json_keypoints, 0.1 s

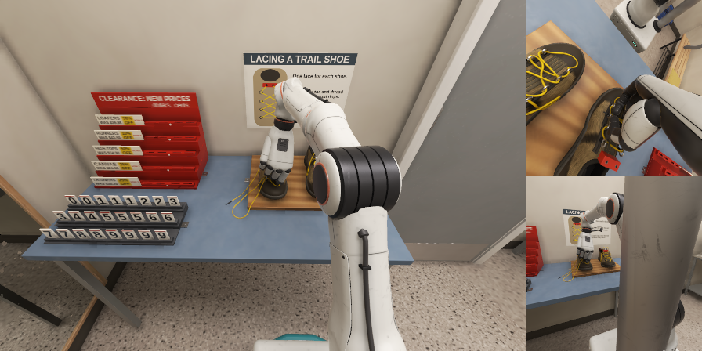R 666 119 87, 43 18 -89, -90 4 -43, 0, tips 24 54 153, 26 79 155, 9 62 97, -14 59 86, -31 57 78. Base. Camera 28 158 587, 78 1 -63, 2 -100 0
{"arm": {"points": [614.7, 97.1, 193.5, 675.1, 118.2, 91.5, 657.1, 119.1, 82.9], "thumb": [23.9, 54.4, 153.2], "index": [26.1, 79.5, 155.3], "middle": [8.9, 62.1, 97.3], "ring": [-14.4, 59.0, 86.2], "little": [-30.6, 57.1, 78.1]}, "base": [0.0, 0.0, 0.000]}

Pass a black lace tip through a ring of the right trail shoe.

{"arm": {"points": [614.6, 95.9, 193.2, 678.5, 116.9, 92.8, 653.5, 118.1, 81.0], "thumb": [24.9, 45.4, 155.2], "index": [25.1, 88.4, 157.3], "middle": [9.2, 61.8, 99.6], "ring": [-14.5, 58.6, 88.6], "little": [-30.0, 56.8, 80.3]}, "base": [0.0, -0.1, 0.000]}
